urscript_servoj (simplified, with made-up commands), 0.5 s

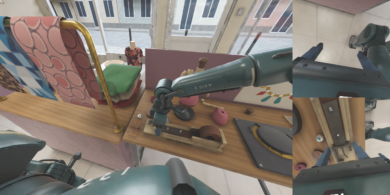R joints 111 5 -118 101 -72 62 -3, 381 28 819, 1 0 -100, -100 1 -1, 70. L joints 70 89 -148 134 18 -46 78, 105 340 607, -1 0 -100, -1 -100 0, 110. Torso joints 284. Base. Camera 111 22 1220, 73 19 -65, 26 -97 0
right: servoj([1.9444, 0.0813, -2.0589, 1.7599, -1.2553, 1.0826, -0.0570])
right: rq_move(92)
left: servoj([1.2293, 1.5505, -2.5791, 2.3446, 0.3215, -0.8039, 1.3560])
left: rq_move(0)
set_torso([0.284])
set_base([0.000, 0.000, 0.0000])

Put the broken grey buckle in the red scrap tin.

right: servoj([1.9402, 0.0816, -2.0570, 1.7520, -1.2471, 1.0889, -0.0668])
right: rq_move(161)
set_base([0.000, 0.000, -0.0002])
